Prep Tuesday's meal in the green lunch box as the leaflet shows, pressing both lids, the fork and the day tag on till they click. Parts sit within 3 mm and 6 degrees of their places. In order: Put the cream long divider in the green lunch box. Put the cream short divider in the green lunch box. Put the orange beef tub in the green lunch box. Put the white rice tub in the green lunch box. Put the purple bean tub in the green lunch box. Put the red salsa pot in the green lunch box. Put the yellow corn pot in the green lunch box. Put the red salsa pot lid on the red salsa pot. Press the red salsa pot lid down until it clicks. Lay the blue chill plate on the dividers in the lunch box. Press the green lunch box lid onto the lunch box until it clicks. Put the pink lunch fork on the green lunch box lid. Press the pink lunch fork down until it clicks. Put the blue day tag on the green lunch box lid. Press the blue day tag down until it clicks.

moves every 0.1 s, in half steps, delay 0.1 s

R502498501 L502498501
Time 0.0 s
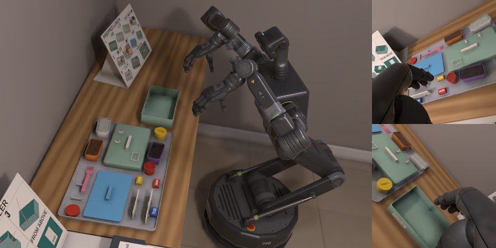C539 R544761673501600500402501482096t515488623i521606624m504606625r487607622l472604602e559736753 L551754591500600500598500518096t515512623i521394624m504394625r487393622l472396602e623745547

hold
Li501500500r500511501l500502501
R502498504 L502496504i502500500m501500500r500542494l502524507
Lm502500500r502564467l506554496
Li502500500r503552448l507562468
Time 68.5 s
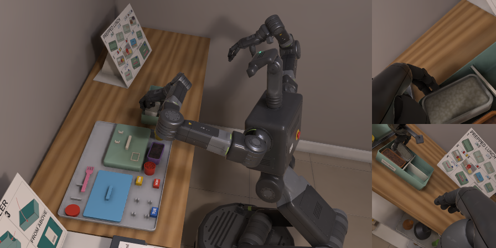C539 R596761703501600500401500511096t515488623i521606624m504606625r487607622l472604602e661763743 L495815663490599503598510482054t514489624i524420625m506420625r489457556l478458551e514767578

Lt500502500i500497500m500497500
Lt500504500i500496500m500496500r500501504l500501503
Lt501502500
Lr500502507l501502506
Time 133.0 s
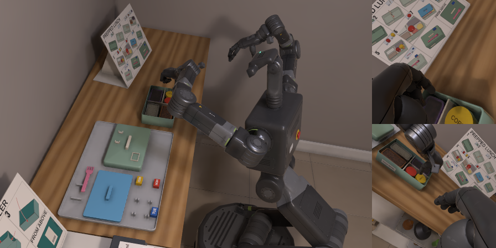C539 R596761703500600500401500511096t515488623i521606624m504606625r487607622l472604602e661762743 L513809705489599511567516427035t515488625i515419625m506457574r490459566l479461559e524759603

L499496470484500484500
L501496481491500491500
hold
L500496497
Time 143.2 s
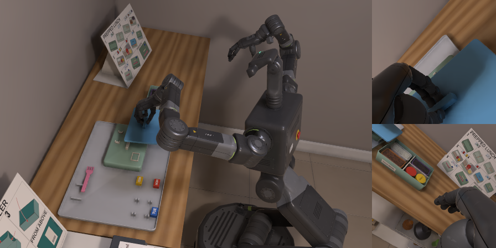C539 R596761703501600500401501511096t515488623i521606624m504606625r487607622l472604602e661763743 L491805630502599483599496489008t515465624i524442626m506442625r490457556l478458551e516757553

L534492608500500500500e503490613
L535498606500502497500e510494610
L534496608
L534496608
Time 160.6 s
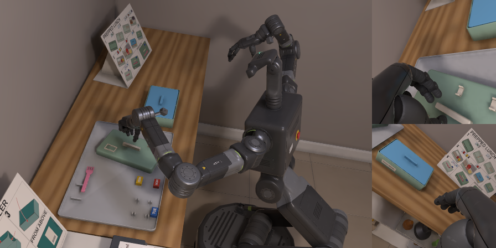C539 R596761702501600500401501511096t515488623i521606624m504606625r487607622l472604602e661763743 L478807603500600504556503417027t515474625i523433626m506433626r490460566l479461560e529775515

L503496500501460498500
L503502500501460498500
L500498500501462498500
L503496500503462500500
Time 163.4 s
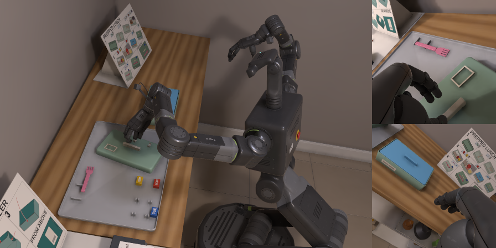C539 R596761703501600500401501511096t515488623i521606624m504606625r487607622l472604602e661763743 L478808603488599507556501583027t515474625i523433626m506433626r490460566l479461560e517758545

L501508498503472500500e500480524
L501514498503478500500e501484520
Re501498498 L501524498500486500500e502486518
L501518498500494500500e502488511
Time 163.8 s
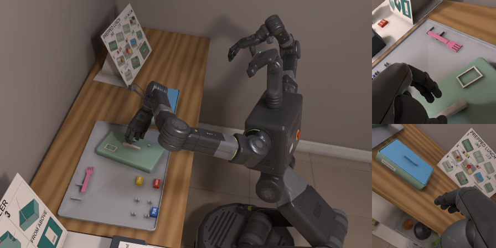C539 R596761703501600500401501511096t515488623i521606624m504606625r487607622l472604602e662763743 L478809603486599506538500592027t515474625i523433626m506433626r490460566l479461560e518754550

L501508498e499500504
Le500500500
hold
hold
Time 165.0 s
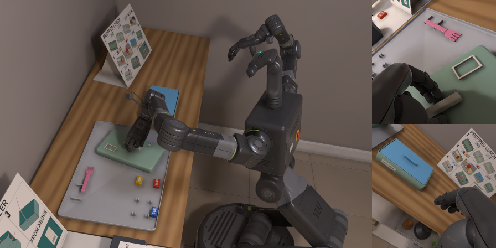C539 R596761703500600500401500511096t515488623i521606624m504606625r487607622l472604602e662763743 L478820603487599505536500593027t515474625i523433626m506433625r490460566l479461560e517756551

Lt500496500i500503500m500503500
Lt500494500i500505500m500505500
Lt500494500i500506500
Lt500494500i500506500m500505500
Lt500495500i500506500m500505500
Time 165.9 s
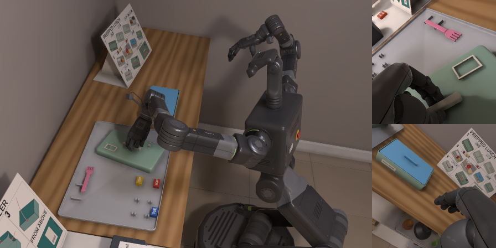C539 R596761703500600500401500511096t515488623i521606624m504606625r487607622l472604602e662763743 L478820603488599505536500593010t515466625i524442626m506441625r490460566l479461560e517756551

Lt501489497i499504498m500501499r500500499l500500499
Lt501485496i499506498m500502498r500500497l501500497
Lt501484495i498507498m500504498
L501494498r500500497l501499497
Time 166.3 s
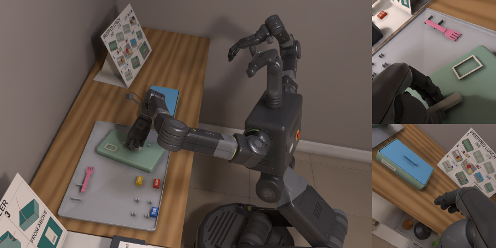C539 R596761703501600500401500511096t515488623i521606624m504606625r487607622l472604602e662763743 L478820603488599505536500593008t515466625i524443626m507442625r490460564l479461558e516756551

L501472498t501486496r500500497l501499497
L501444498i499508497m499505498e513462502
L502414504502502501500r500500497l500500498e522438503
L507402515502508501500t502487496r500500497l500500498e527428514
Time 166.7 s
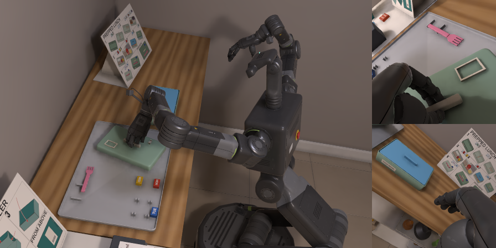C539 R596761703501600500401501511096t515488623i521606624m504606625r487607622l472604602e662763743 L478813603488599505536500593008t514465625i524443626m506442625r490460561l479460555e518753551

L515420540501520498500e524438529
L523450568500530497500t503486496r500499498l500499498e513462541
L527476580500536497500e504482547
L527486583501540498500e503488541
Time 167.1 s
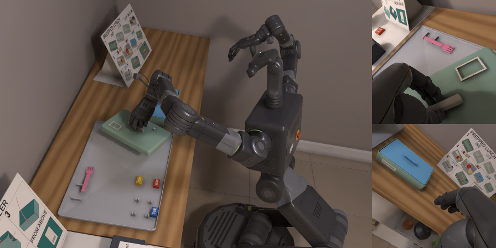C539 R596761703500600500401500511096t515488623i521606624m504606625r487607622l472604602e662763743 L482799613490599507550499587008t514465625i524443626m506442625r490460558l479460552e522741556

L527492580501540498500r500499499l500499499e503490544
L528492581501540498500
L528492581501538496500
L527492583501540496500m500506497r499499499
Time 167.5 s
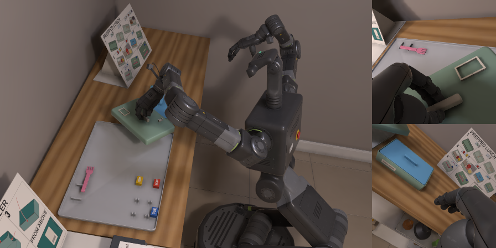C539 R596761703501600500401500511096t515488623i521606624m504606625r487607622l472604602e662762743 L487797631494599510572498569008t514465625i524443626m506442625r490459557l478458551e523739565

L527492580502538497500
L527494580501538498500e506498546
L528494581501540498500e508498547
L528492581501540498500e509500550
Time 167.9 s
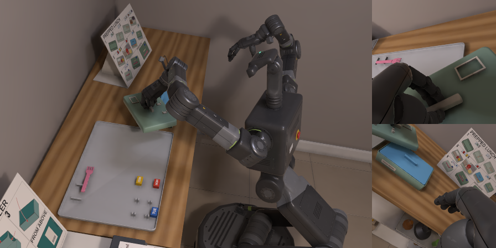C539 R596761703501600500401500511096t515488623i521606624m504606625r487607622l472604602e662762743 L493797648499599510589496546007t515465625i524443626m507442625r490458556l478458551e523739575

L528494581500538497500e502516548
L527494583500538497500
L527498583500540497500
L527494580501540498500
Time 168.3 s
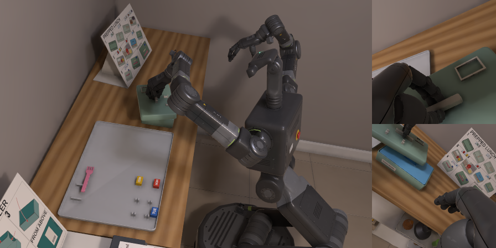C539 R596761703501600500401501511096t515488623i521606624m504606625r487607622l472604602e662763743 L499796666504600509598494520007t515465625i524443626m507442625r490458556l478458551e524742586

L528496578501538498500
L527498576500536497500e516512553
L518514554500526497500
L511524533501516498500
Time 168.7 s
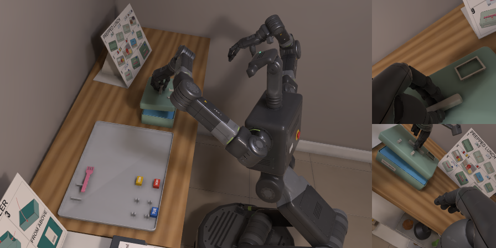C539 R596761703500600500401500511096t515488623i521606624m504606625r487607622l472604602e662762743 L504796682508599506599492493007t515465625i524443626m507442625r490458556l478458551e527745596

L505522511
Lt504486495r500499499
hold
hold
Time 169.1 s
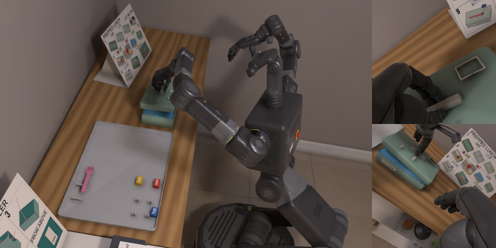C539 R596761703501600500401501511096t515488623i521606624m504606625r487607622l472604602e662762743 L505800685509599506599492489007t515465625i524443626m507442625r490458556l478458551e527747599

hold
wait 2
L499498494
hold
hold
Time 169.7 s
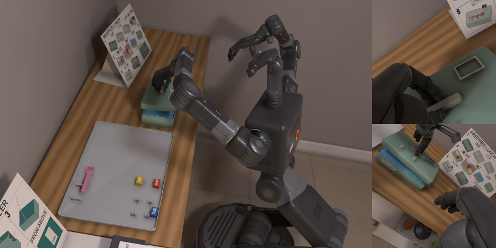C539 R596761703500600500401500511096t515488623i521606624m504606625r487607622l472604602e662762743 L505800685509599506599492489007t516465625i524443626m507442625r490457556l478458551e527747599

hold
L498504499502498504500
L497512498503494507500
L498516496
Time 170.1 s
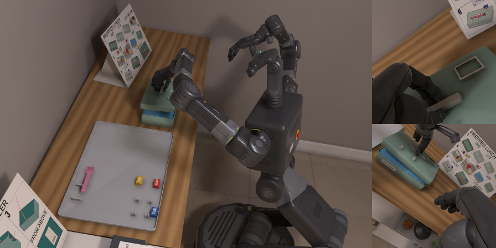C539 R596761703500600500401500511096t515488623i521606624m504606625r487607622l472604602e662762743 L505801685507599507599494490007t516465625i524443626m507442625r490457556l478458551e527747599

L500516497
L500514497
L502512497
L503504495
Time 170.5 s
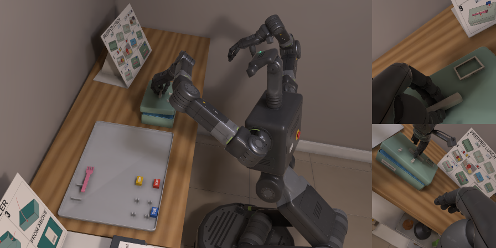C539 R596761703501600500401500511096t515488623i521606624m504606625r487607622l472604602e662762743 L504805685506600508600495492007t516465625i524443626m507442625r490457556l478458551e526749599

L506500492
L505496489
L508498489
L510500490501500506500
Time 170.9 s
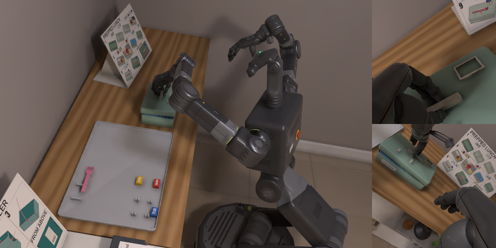C539 R596761703500600500401500511096t515488623i521606624m504606625r487607622l472604602e662762743 L505805684506600508600495492007t516465625i524443626m507442625r490457556l478458551e526749598

L510502493501500508500
L509504494502500511500t502487496
L507504493503500510500e503494500
L503504492505500506500e501494496
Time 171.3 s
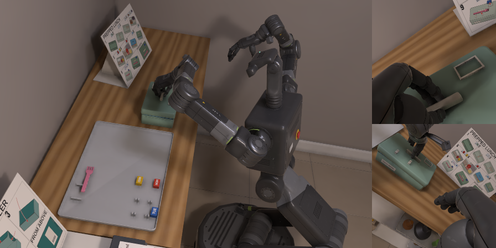C539 R596761703501600500401501511096t515488623i521606624m504606625r487607622l472604602e662762743 L506807683500600509600501492008t516465625i525443626m507442625r490457556l478458551e526748597

L499504492506500502500
L499506492507500500500
L497506493508500499500
L500504497
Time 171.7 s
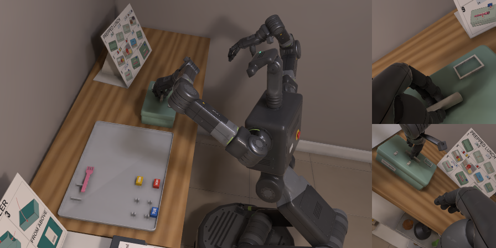C539 R596761703500600500401500511096t515488623i521606624m504606625r487607622l472604602e662762743 L506808683498599514600503491008t516465625i525443626m507442625r490457556l478458551e525748596

L500502500
hold
hold
L501514498
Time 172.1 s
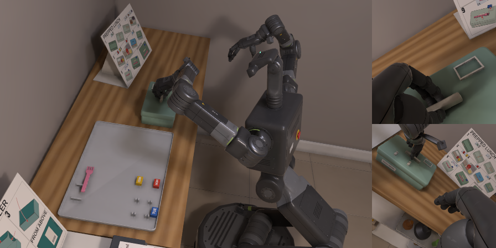C539 R596761703500600500401500511096t515488623i521606624m504606625r487607622l472604602e662762743 L506808683499599515600503492008t516465625i525443626m507442625r490457556l478458551e524748595

L501526498
L502536497
L500540497t501487496m499505499
L500532497
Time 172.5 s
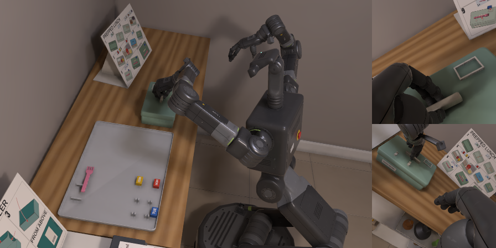C539 R596761702500600500401500511096t515488623i521606624m504606625r487607622l472604602e662762743 L506809683498599516600504492007t516464624i525443626m507442624r490457556l478458551e524749595

L500522497
L500506497
L500492497
L501488496
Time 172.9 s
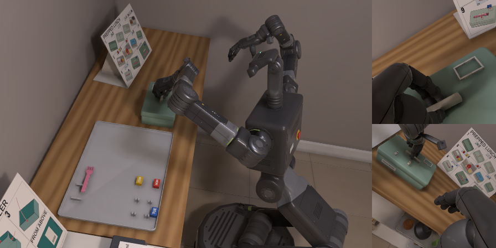C539 R596761703501600500401501511096t515488623i521606624m504606625r487607622l472604602e662763743 L506809683499599515600503491007t515465625i524443626m506443625r490457556l478458551e524749595

hold
hold
hold
hold
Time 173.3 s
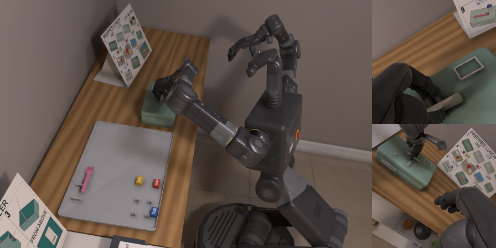C539 R596761703500600500401500511096t515488623i521606624m504606625r487607622l472604602e661762743 L506808683499599515600502491008t515465625i524443626m506442626r490457556l478458551e524749595

Lt500493498i499504499m500503499
Lt499500500i500501500m500501500
Lt500501500i500499500m500499500
Lt500501500i500498500m500498500
Lt500502499i500498499m500497499
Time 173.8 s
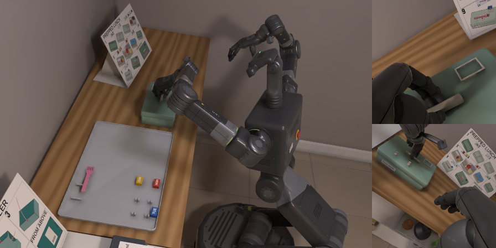C539 R596761703500600500401500511096t515488623i521606624m504606625r487607622l472604602e662762743 L506807683498599515600503492010t515467625i525442626m506442626r490457556l478458551e524748595

Lt500503500i500497500m500497500
Lm500498500
Lt501500500i500498500r500502502l500501501
L501492498t500499500i499499500r500502506l500501503e506490502
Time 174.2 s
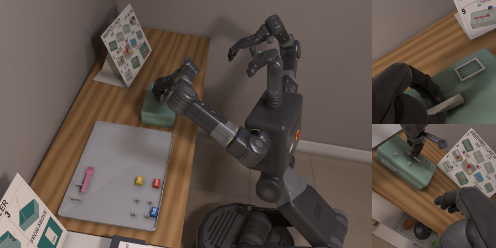C539 R596761703500600500401500511096t515488623i521606624m504606625r487607622l472604602e662762743 L506807683499599515600503492016t515469625i525439626m506438626r490457556l478458551e524748595

L501480498r500500505l500501503
L501468498t500499500r500500504l501502506
L502468497r500500502
L501476496r500500502l500500503
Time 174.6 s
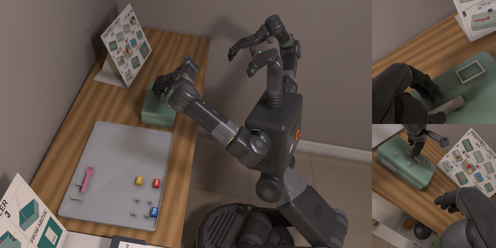C539 R596761703500600500401500511096t515488623i521606624m504606625r487607622l472604602e662762743 L506804683499599515600503491016t515469625i524438626m506438626r490459561l478460555e525746595

Lr500500502l500500502
Lr500500502
Lr500500502
Lr500500502
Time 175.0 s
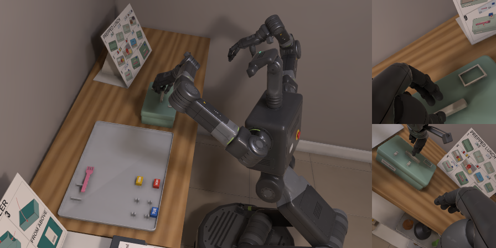C539 R596761703501600500401500511096t515488623i521606624m504606625r487607622l472604602e662762743 L506801683499599515600503491015t515468625i524438626m506438626r490459564l478461559e525745594

hold
Lt500504501i500494501m500504497
Lt499517502i498480502m499514485
Lt500533501i495466501m499520466r500501500
Lt500537498i495465498m500514457
Lt501528496i495476495
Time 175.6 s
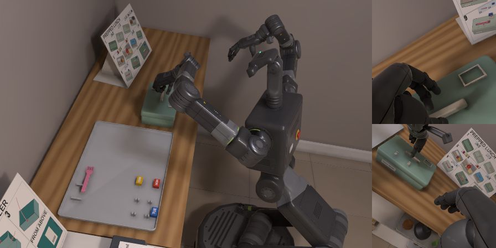C539 R596761703500600500401500511096t515488623i521606624m504606625r487607622l472604602e662762743 L506801683499599515600503491034t514484627i522418629m505453609r490459566l478461559e525745594

Li495489496m501500485
Lm501500495
Lm500499496
Lm500498497
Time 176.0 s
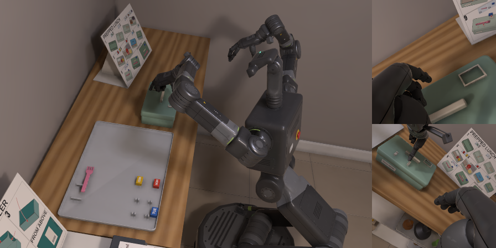C539 R596761703500600500401500511096t515488623i521606624m504606625r487607622l472604602e662762743 L506801683499599515600503491070t515511623i515395624m506458577r490460566l478461559e525745594

hold
L495496487t500490501i500512502
L482496463t500485501i500518502
L469496436497500500500t499485501i500517502
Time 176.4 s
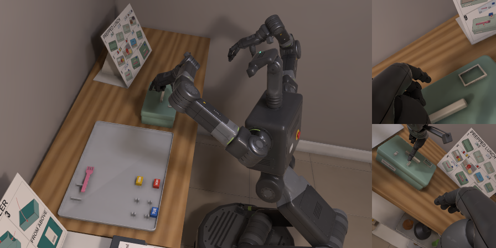C539 R596761703500600500401500511096t515488623i521606624m504606625r487607622l472604602e662762743 L506801682499599515600503491068t515510624i515397624m506456574r490460566l478461559e525745593

L457496416496500499500t499488500i500512500e482492428
L449494403496500499500t500487500i500511500
L448494397494498501500t500487500i500510500
L450498398493498500500t500488500i500512500
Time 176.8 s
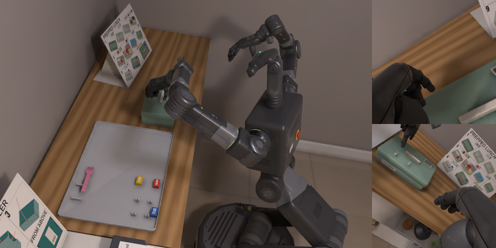C539 R596761703500600500401500511096t515488623i521606624m504606625r487607622l472604602e662762743 L497801666499599513600502491040t515492624i515417626m506456574r490460566l478461559e521744579

L449496400493500500500t500490500i500512500e494504415
L449496400494500498500t500491500i500506500e499506416
L446496396496498499500t500492500i500506500e502508414
L446498396493498500500t501498499i501506499m500500499e506510419
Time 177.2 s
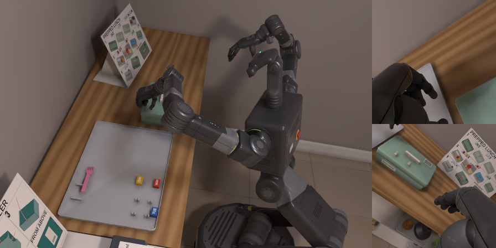C539 R596761703500600500401500511096t515488623i521606624m504606625r487607622l472604602e662762743 L486800646499600508600502492020t515478625i515430626m506456574r490460566l478461559e520745560

L448496397t500499500i500503500m500501500
L450498398493500500500t500499500i500502500m500501500
L447496399t500494499i500505499m500500499r500500499
L447496399494500501500t500499500i500500499m500499500r500500501e517516434
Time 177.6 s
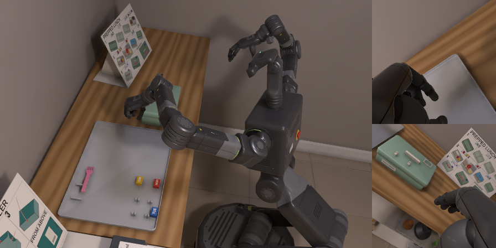C539 R596761703500600500401500511096t515488623i521606624m504606625r487607622l472604602e662763743 L475800625499600504600501493015t515475624i515434626m506457574r490460566l478461559e521749543

L448498397494498501500t500499500i500498500e518516439
L450498398493498500500r500500501e518516447
L447498399e519518449
L449498400494500501500
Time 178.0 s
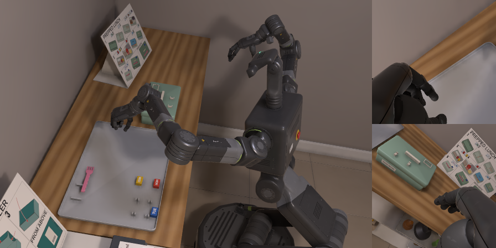C539 R596761702500600500401500511096t515488623i521606624m504606625r487607622l472604602e662762743 L464800603499600500600501493013t515473624i516434625m506456574r490460566l478461559e525752530

L447498399493500500500
L448500397493498500500
L449500400494498501500
L449500400494500501500e512514476
